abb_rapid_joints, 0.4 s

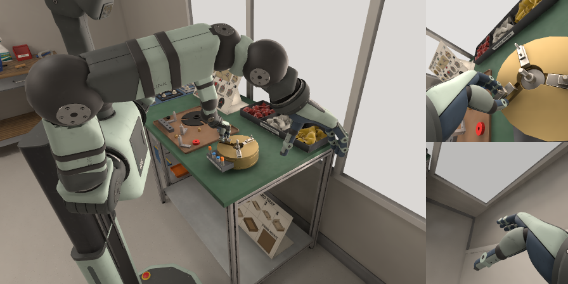R joints 168 24 26 92 45 -36 -29, 525 -249 458, 0 0 -100, 100 0 0, 81, tips 13 -10 103, 18 89 104, 3 89 105, -11 90 102. L joints 133 7 -11 129 24 22 50, 402 386 96, 0 0 -100, -53 -85 0, 15, tips 13 -25 104, 20 -53 105, 5 -53 105, -9 -36 46. Torso joints 797. Base. Camera 336 -665 762, 1 84 -54, 100 -6 -7
T_ROB_R: MoveAbsJ [168.2,24.1,26.0,91.8,44.7,-35.7,-29.1], vmax, fine, tool0;
T_ROB_R: g_MoveTo 80.6;
T_ROB_R: Set_thumb [12.5,-10.3,103.3];
T_ROB_R: Set_index [17.8,89.0,104.3];
T_ROB_R: Set_middle [3.3,89.5,105.3];
T_ROB_R: Set_ring [-10.5,89.9,102.2];
T_ROB_L: MoveAbsJ [132.8,7.0,-11.5,129.3,23.7,22.3,50.2], vmax, fine, tool0;
T_ROB_L: g_MoveTo 15.3;
T_ROB_L: Set_thumb [12.7,-25.3,104.4];
T_ROB_L: Set_index [19.9,-53.3,105.1];
T_ROB_L: Set_middle [4.6,-53.3,105.0];
T_ROB_L: Set_ring [-9.1,-36.4,46.5];
Set_torso [796.6];
Set_base [0.0,0.0,0.0];

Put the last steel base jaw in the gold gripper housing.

T_ROB_L: MoveAbsJ [128.6,2.2,-9.6,131.0,29.2,28.6,59.1], vmax, fine, tool0;
T_ROB_L: g_MoveTo 0.5;
T_ROB_L: Set_thumb [13.7,-38.3,100.5];
T_ROB_L: Set_index [19.1,-47.7,103.3];
T_ROB_L: Set_middle [4.8,-46.9,102.6];
T_ROB_L: Set_ring [-8.6,-36.0,46.8];
